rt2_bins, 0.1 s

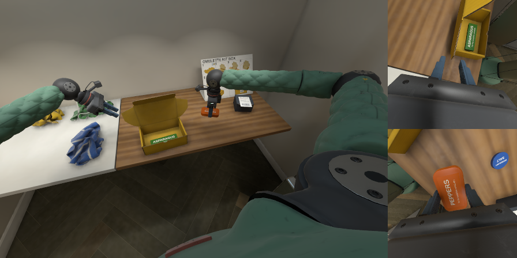R 678 -445 151, 6 0 -100, 81 -59 5, 57. L 838 31 215, -7 -61 -79, -99 14 -2, 34. Camera 136 -41 716, 60 -33 -73, -48 -88 0

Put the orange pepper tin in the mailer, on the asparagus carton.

0 129 138 128 127 128 132 139 128 128 128 128 128 128 177
